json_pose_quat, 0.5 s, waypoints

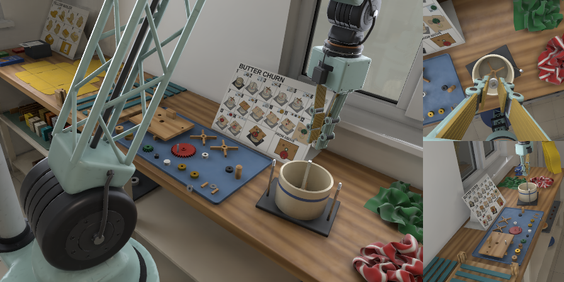R 665 -126 251, 0 0 -100, -42 -91 0, 22. Base. Camera -148 -395 716, 67 53 -53, 65 -76 7
{"arm": {"position": [0.665, -0.126, 0.251], "rotation": [0.001, 0.977, -0.214, 0.000], "gripper": 0.022}, "base": [0.000, 0.000, 0.000]}

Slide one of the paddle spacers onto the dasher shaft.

{"arm": {"position": [0.659, -0.123, 0.151], "rotation": [0.001, 0.976, -0.218, 0.000], "gripper": 0.000}}
